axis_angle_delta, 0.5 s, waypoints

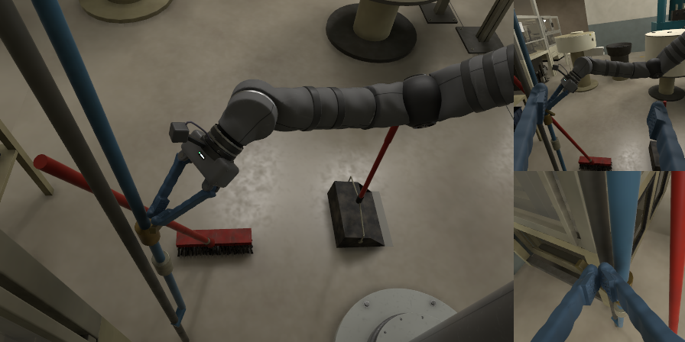R 733 4 874, 55 60 -57, 74 -67 0, 0. L 334 276 1105, 39 -92 -7, -89 -36 -28, 124. Camera 520 295 1500, 8 -55 -83, -98 -18 3

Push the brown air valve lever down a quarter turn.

right position: -0.2 4.3 -3.8; rotation: -0.10 0.15 0.98 0.1; gripper: 0.0
left position: 0.0 0.0 0.0
